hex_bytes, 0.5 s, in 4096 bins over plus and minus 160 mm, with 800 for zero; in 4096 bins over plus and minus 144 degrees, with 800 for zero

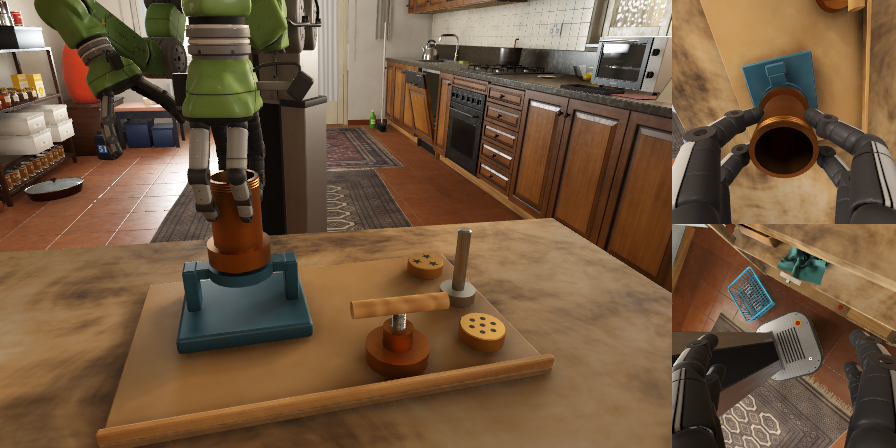R -363 172 858, 46 88 -5, -69 33 -64, 126, tips 18 -74 147, 18 74 147, -18 74 147, -18 -74 147. L -113 168 461, 0 100 0, -2 0 -100, 38, tips 19 27 146, 18 -27 146, -18 -27 146, -18 27 146. Base. Camera 328, 0 39 92, 100 0 0

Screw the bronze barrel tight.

8008008008008008000008008008008008008008008008008008008007FE7F67F78057FE8CBD1D7FB8007FF80080C7FE80080D7FF8007F97FE800800800
